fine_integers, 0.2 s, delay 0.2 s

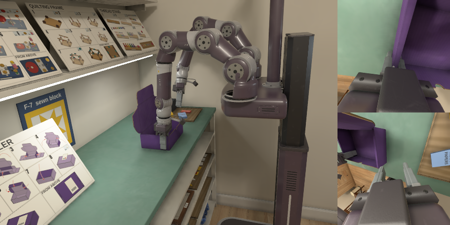R 451 -195 132, 4 41 -91, 24 -89 -39, 51. L 421 131 23, 7 0 -100, 3 -100 0, 13. Base. Camera -45 1172 561, 36 -88 -31, -93 -36 -8
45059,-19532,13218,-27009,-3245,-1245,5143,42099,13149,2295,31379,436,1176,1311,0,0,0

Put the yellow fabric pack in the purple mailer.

52797,-26623,13230,-29721,-6241,-998,7243,39640,12875,2229,31380,161,1156,43,-7,0,-1
